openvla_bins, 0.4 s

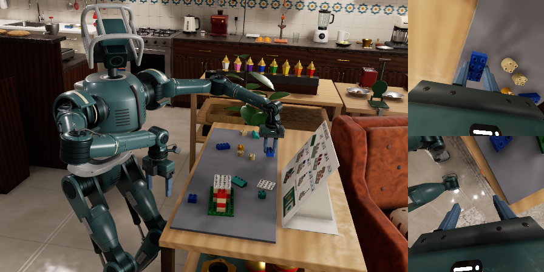R -163 193 1381, -3 92 39, 84 23 -48, 75. L 309 66 1800, -4 92 40, -100 -4 -1, 30. Base. Camera 811, 3 -92 -39

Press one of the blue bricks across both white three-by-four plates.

128 128 128 128 128 128 173 91 131 65 128 130 129 45 128 128 128
